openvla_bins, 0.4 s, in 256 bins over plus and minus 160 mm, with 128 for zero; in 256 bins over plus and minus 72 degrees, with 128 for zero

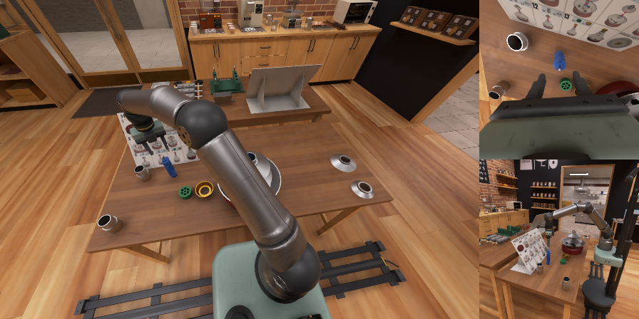R -350 -46 690, 0 64 77, 85 -41 34, 55. Base. Camera 710, 0 -64 -77

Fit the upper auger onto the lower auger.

127 134 136 128 128 128 120 128 128 128
